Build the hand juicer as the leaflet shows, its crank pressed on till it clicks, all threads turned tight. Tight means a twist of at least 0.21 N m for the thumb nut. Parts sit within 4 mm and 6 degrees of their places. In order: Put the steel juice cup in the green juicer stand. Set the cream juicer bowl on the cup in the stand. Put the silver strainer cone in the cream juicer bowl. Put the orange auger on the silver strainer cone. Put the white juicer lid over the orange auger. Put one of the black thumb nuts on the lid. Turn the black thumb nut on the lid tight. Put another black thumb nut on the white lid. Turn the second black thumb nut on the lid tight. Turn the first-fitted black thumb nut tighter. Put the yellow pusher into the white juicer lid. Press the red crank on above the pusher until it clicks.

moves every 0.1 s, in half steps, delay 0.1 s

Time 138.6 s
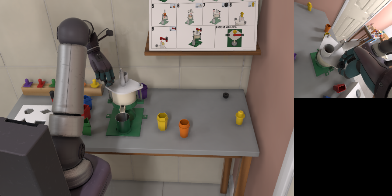C538 R448689528500600500550500413020t514528624i524563625m506564625r490541558l479540553e439604468

Rt504512497m500494498r500501498l500501499
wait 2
Rt504513497r499501499l500501499
Rt502507499i499496499m500497499r500501500
Rt500501500i500501500m499500500r500500501l500500501
R503498497500476500500t500498500i500502500m500502500r500499500l500499501e487492494
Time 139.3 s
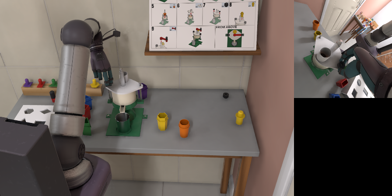C538 R448689528500600499534499406021t514528624i524563625m506563625r490542556l478542551e441607471

R501500499501430501500t500497500i500504500m500504500r500499500
R501500499501388501500
R500498497501362501500
R500496497501352499500t501500500i500502500m500501500r500500502l501499502
R500496497501350499500m500501500r500499506l501498503
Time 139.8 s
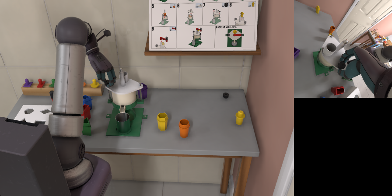C538 R448690528499600500573500432028t514524624i524568625m506568625r490541557l478541552e438602465

R500498497501348499500m500501500l501499505
R500498497501348499500
R500498497500348500500r500500502l500500503
R498498496500348500500r500500502
R500498494501374499500t500506500i500496500m500496500r500500503l500500502
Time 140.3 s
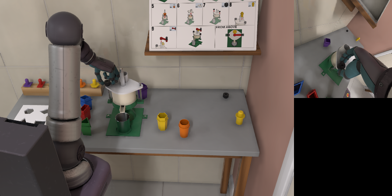C538 R448689528500600499592501539029t515524624i524569625m506569625r490540563l478539557e441589440

R500498494503418500500r500500503
R500498497503484500500i500496500m500496500
R501498499501554501500t500502499i499500500m501500500
R503498500501608501500t500506498i499498499m500498499r500500499e485522573
R501498499500636500500t501512496i499495498m500496498r500500497l501500497
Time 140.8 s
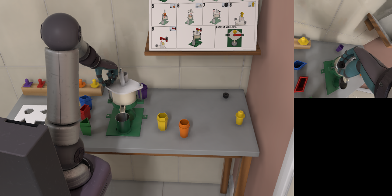C538 R448689528500600499573500568023t515527625i524566625m506565625r490540566l478539559e441587435

R500498500500648497500t503515496i499494498m499495498
R500498500500652497500r500500497
R501498499499654499500r500500497l501501498
R501496499499654499500r500500497l501501498
R501496499499654499500t506514496r500500497l500501498
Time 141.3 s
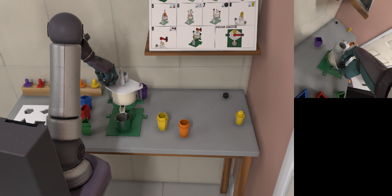C538 R448690528499600500595501468021t513528624i523565624m506564624r490540562l479540555e438598459

R501496499499654499500i500495499r500500497l500500498
R504496498497628500500e511554562
R504496498497582500500t505513497m500495498r500501497l500500498
Rt502507498i499497499m500498499r500500499l500500499
R504498498500516500500t499500500i499500500m500500501r500500501l500500501
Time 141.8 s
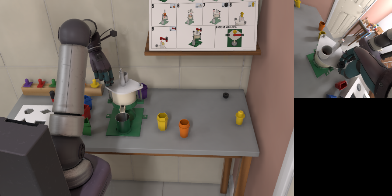C538 R447690528500600499541500409020t514529624i524565625m506564624r491540558l479540553e440607470

R506498497500482500500t500498500i500502500m500502500
R504498498500434500500t501498500i500503500m500502500
R503498497501390501500i500502500
R500498497501364501500t501500500i500499500m500501500
R500498497500354500500i500499500
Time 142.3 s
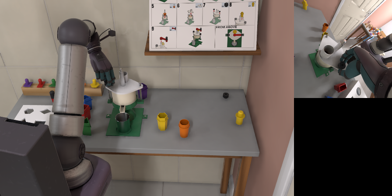C538 R448690528500600499560500420026t513526624i523568625m506566625r491540559l479540554e439604468

R500498497501350499500
R500498497501348499500
R498496496501346499500
R500498494500346500500t499502499
R500498494500348500500
